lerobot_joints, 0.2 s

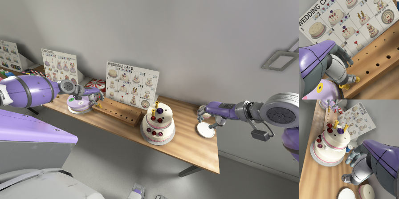R joints 49 55 -42 123 72 -68 -7, 386 -130 245, 0 1 -100, 51 86 1, 30, tips 15 24 125, 23 69 125, 6 70 125, -10 40 66. L joints 30 85 -49 85 106 -23 -26, 397 502 126, 0 -1 -100, -98 18 0, 28, tips 15 -25 125, 24 -68 125, 6 -68 126, -10 -40 66. Torso joints 522. Base. Head 20 48. Camera 99 27 636, 63 23 -74, 34 -94 0
{"right_j1.pos": 48.9, "right_j2.pos": 55.0, "right_j3.pos": -41.6, "right_j4.pos": 123.4, "right_j5.pos": 71.9, "right_j6.pos": -68.4, "right_j7.pos": -6.9, "right_grip.pos": 32, "right_thumb_x.pos": 15.3, "right_thumb_y.pos": 24.2, "right_thumb_z.pos": 124.5, "right_index_x.pos": 23.5, "right_index_y.pos": 69.4, "right_index_z.pos": 125.3, "right_middle_x.pos": 6.1, "right_middle_y.pos": 69.6, "right_middle_z.pos": 125.3, "right_ring_x.pos": -9.9, "right_ring_y.pos": 40.3, "right_ring_z.pos": 66.4, "left_j1.pos": 29.5, "left_j2.pos": 85.0, "left_j3.pos": -49.3, "left_j4.pos": 85.0, "left_j5.pos": 106.2, "left_j6.pos": -23.2, "left_j7.pos": -26.3, "left_grip.pos": 29, "left_thumb_x.pos": 14.8, "left_thumb_y.pos": -25.3, "left_thumb_z.pos": 124.5, "left_index_x.pos": 24.0, "left_index_y.pos": -68.0, "left_index_z.pos": 125.2, "left_middle_x.pos": 5.8, "left_middle_y.pos": -68.2, "left_middle_z.pos": 125.5, "left_ring_x.pos": -9.8, "left_ring_y.pos": -40.2, "left_ring_z.pos": 65.8, "t1.pos": 521.5, "forward.pos": 0.0, "left.pos": 0.0, "turn_left.pos": 0.0, "pan.pos": 20.1, "tilt.pos": 48.1}

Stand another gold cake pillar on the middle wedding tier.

{"right_j1.pos": 48.9, "right_j2.pos": 55.0, "right_j3.pos": -41.6, "right_j4.pos": 123.4, "right_j5.pos": 71.9, "right_j6.pos": -68.5, "right_j7.pos": -6.9, "right_grip.pos": 31, "right_thumb_x.pos": 15.1, "right_thumb_y.pos": 24.1, "right_thumb_z.pos": 124.5, "right_index_x.pos": 23.4, "right_index_y.pos": 68.6, "right_index_z.pos": 125.3, "right_middle_x.pos": 6.1, "right_middle_y.pos": 69.8, "right_middle_z.pos": 125.4, "right_ring_x.pos": -9.9, "right_ring_y.pos": 39.9, "right_ring_z.pos": 66.3, "left_j1.pos": 28.6, "left_j2.pos": 82.9, "left_j3.pos": -48.1, "left_j4.pos": 80.1, "left_j5.pos": 112.7, "left_j6.pos": -24.4, "left_j7.pos": -35.9, "left_grip.pos": 29, "left_thumb_x.pos": 15.0, "left_thumb_y.pos": -25.6, "left_thumb_z.pos": 124.5, "left_index_x.pos": 24.0, "left_index_y.pos": -68.0, "left_index_z.pos": 125.2, "left_middle_x.pos": 5.8, "left_middle_y.pos": -68.2, "left_middle_z.pos": 125.5, "left_ring_x.pos": -9.9, "left_ring_y.pos": -40.2, "left_ring_z.pos": 65.9, "t1.pos": 521.6, "forward.pos": -0.1, "left.pos": 0.1, "turn_left.pos": 0.0, "pan.pos": 20.1, "tilt.pos": 48.1}
